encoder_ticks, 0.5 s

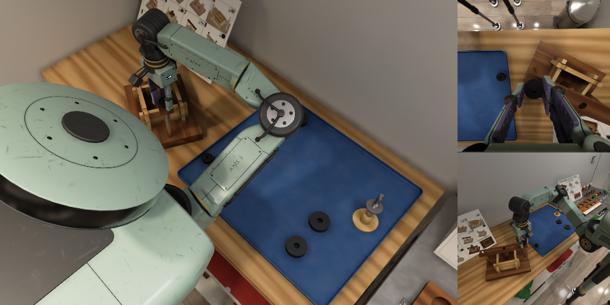R joints 12 114 -69 110 -60 100 -73, 485 313 198, 1 0 -100, 3 100 0, 32. Torso joints 610. Base. Camera 54 -348 1046, 42 39 -82, 70 -71 2
2183,3345,1262,3305,1363,3182,1222,32,610,0,0,2048

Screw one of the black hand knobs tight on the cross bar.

2191,3354,1256,3308,1371,3168,1939,27,611,0,0,2048
